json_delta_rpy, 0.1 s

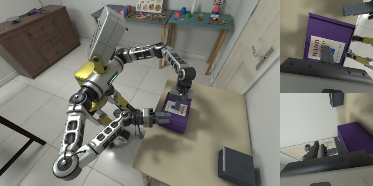R 493 -124 944, 92 38 0, 0 0 -100, 50. L 520 -14 901, 0 -26 -97, -100 -1 0, 0. Base. Camera 514 -449 1502, -29 58 -76, 92 40 -5

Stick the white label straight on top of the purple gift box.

{"left": {"position": {"x": -0.1, "y": -0.6, "z": -1.3}}}
